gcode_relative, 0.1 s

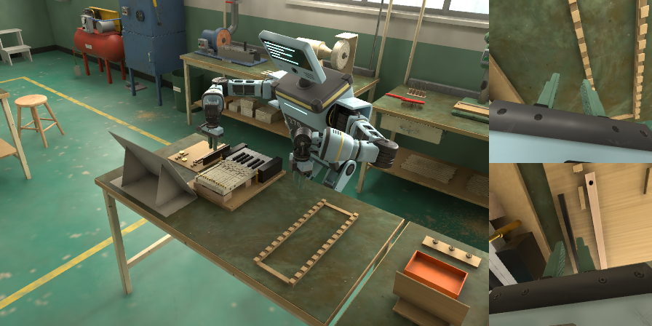R 496 -248 89, 0 0 -100, 28 -96 0, 21. L 442 357 172, 0 0 -100, 24 97 0, 37. Base. Camera 1375 1306 1032, -49 -71 -50, -83 56 1

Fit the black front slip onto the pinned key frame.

T1 G91 G1 X0.2 Y-0.2 Z-3.6
